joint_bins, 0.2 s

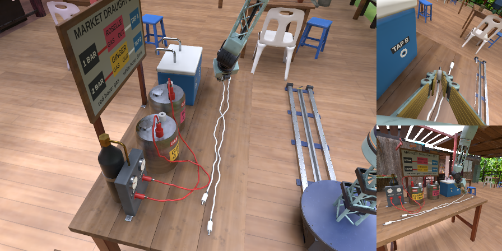R joints 11 65 96 -87 40 138, 844 -383 90, 9 -67 -74, -94 -30 17, 15. Torso joints 269. Camera 774 881 851, 16 -72 -68, -98 -22 1

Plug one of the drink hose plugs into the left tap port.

124 127 135 106 131 126 1 128
